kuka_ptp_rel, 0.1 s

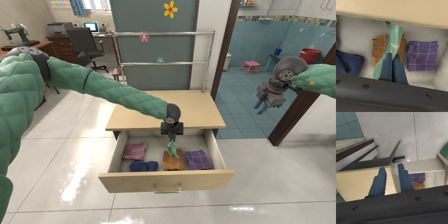R joints 97 77 -93 124 -95 84 -44, 644 -421 972, 20 1 -98, -98 -3 -20, 25. L joints 99 25 -118 118 76 -61 92, 631 -29 778, 14 -7 -99, -8 -99 6, 3. Torso joints 596. Base. Head 0 39. Camera 147 -4 1366, 77 0 -64, 0 -100 0

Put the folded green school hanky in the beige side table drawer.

L: PTP_REL {A1 -0.32, A2 0.30, A3 -0.20, A4 0.00, A5 -1.01, A6 0.45, A7 0.03}
L: GRIP(5.3)
